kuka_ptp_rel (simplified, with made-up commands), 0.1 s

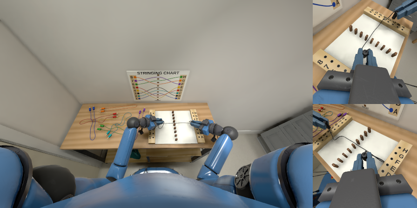R joints 38 -8 117 55 -97 -71, 442 -268 922, 56 59 -58, 73 -69 0, 14. L joints -16 -6 115 41 -71 -49, 461 -35 919, 35 -74 -57, -90 -43 0, 14. Torso joints 679. Base. Camera 105 -1 1597, 60 -1 -80, -1 -100 0

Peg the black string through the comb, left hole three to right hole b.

R: PTP_REL {A1 3.41, A2 0.99, A3 -2.01, A4 0.86, A5 -4.22, A6 -4.16}
R: GRIP(0.0)
L: PTP_REL {A1 3.26, A2 0.39, A3 -1.42, A4 3.52, A5 -5.12, A6 -5.90}
L: GRIP(0.0)
